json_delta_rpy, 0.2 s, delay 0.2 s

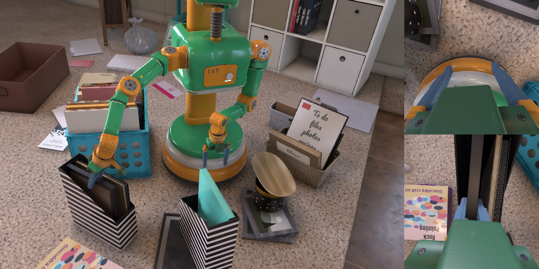R 306 -519 275, -23 -32 -92, -67 73 -8, 18. L 226 -31 183, 0 0 -100, 0 -100 0, 80. Camera 1236 -441 1159, -76 26 -60, 29 95 4

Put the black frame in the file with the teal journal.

{"right": {"position": {"x": 0.4, "y": 0.3, "z": 0.6}, "rotation": {"roll": 0.2, "pitch": -0.1, "yaw": 0.0}, "grip": 0.00}}
